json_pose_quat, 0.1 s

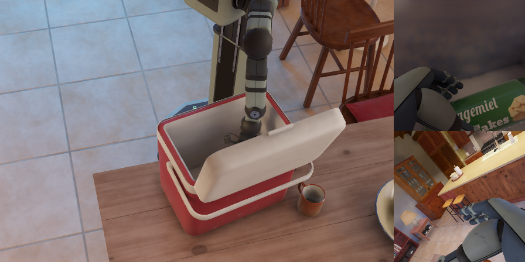R 434 1 764, 41 91 -10, 89 -42 -16, 81, tips 13 -10 103, 18 89 104, 3 90 105, -11 90 102. L 474 461 107, 48 -38 -79, -18 -93 33, 73, tips 12 10 103, 18 -75 105, 3 -77 106, -11 -77 103. Camera 1388 1081 1727, -48 -40 -78, -68 73 4
{"right": {"position": [0.434, 0.001, 0.764], "rotation": [0.408, -0.655, -0.349, -0.532], "gripper": 0.081, "thumb": [0.013, -0.010, 0.103], "index": [0.018, 0.089, 0.104], "middle": [0.003, 0.090, 0.105], "ring": [-0.011, 0.090, 0.102]}, "left": {"position": [0.474, 0.461, 0.107], "rotation": [0.188, 0.946, -0.043, 0.260], "gripper": 0.073, "thumb": [0.012, 0.010, 0.103], "index": [0.018, -0.075, 0.105], "middle": [0.003, -0.077, 0.106], "ring": [-0.011, -0.077, 0.103]}}

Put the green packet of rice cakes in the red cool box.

{"right": {"rotation": [0.408, -0.654, -0.349, -0.532]}, "left": {"position": [0.476, 0.459, 0.152], "rotation": [0.190, 0.941, -0.036, 0.277], "gripper": 0.081, "thumb": [0.012, 0.011, 0.103], "index": [0.017, -0.086, 0.105], "middle": [0.003, -0.090, 0.105], "ring": [-0.010, -0.091, 0.102]}}
